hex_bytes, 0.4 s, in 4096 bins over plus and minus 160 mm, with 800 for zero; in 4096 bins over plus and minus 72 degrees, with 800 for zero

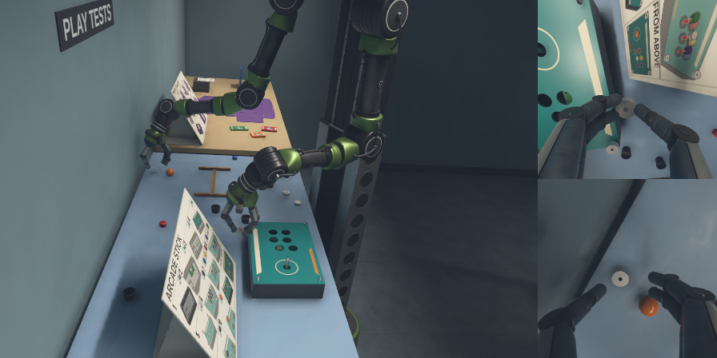R -409 776 1565, 0 100 0, 74 0 67, 57, tips 0 -37 145, 12 36 147, -12 36 147. L -27 698 1015, -1 100 0, -99 -1 14, 17, tips 0 18 145, 12 -17 146, -12 -17 146. Base. Camera 820, 4 46 89, 100 -8 0

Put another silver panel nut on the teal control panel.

7FC8007FD8008008008C9800800800800800800800800800B6453A7BE800800800FAB800800800800800800800800800800800800
